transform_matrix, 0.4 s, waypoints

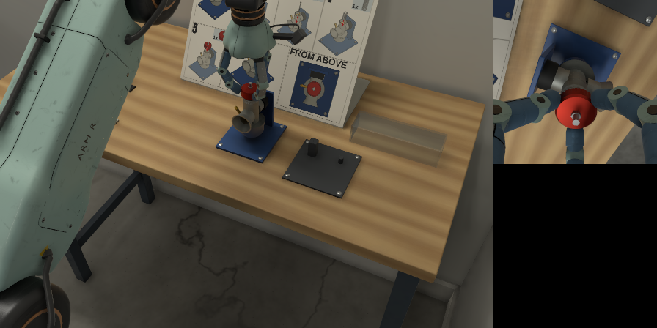R 577 202 956, 1 0 -100, -99 -12 0, 33, tips 0 -23 146, 22 13 146, -22 13 146. Base. Camera -19 -341 1556, 51 48 -71, 66 -75 -3
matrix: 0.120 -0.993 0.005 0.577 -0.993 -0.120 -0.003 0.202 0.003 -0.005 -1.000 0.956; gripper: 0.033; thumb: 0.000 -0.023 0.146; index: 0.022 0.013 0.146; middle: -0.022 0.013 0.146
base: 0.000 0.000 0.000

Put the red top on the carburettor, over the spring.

matrix: 0.120 -0.993 0.006 0.578 -0.993 -0.120 -0.002 0.203 0.003 -0.005 -1.000 0.948; gripper: 0.019; thumb: 0.000 -0.008 0.140; index: 0.003 0.002 0.137; middle: -0.004 0.002 0.137
